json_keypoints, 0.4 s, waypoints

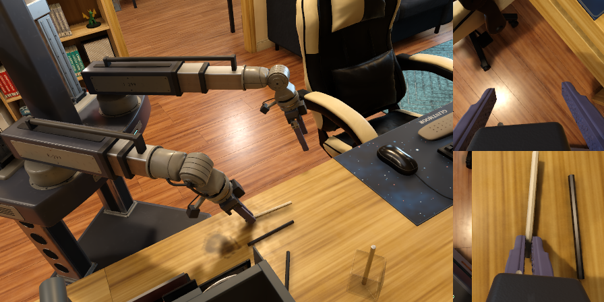R 597 -133 19, 36 27 -89, 61 -79 0, 7. L 689 227 8, 34 3 -94, 17 -99 3, 80. Camera 793 -670 721, -31 71 -64, 95 30 -12
{"right": {"points": [554.3, -165.4, 126.2, 588.8, -122.2, 18.9, 605.4, -143.9, 18.9]}, "left": {"points": [648.1, 223.5, 120.7, 697.2, 178.2, 9.2, 680.4, 276.7, 6.6]}}

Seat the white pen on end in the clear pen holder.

{"right": {"points": [538.4, -178.6, 137.0, 593.1, -135.7, 38.7, 605.6, -151.1, 41.0]}, "left": {"points": [648.1, 223.5, 121.3, 697.1, 178.1, 9.8, 680.3, 276.6, 7.1]}}
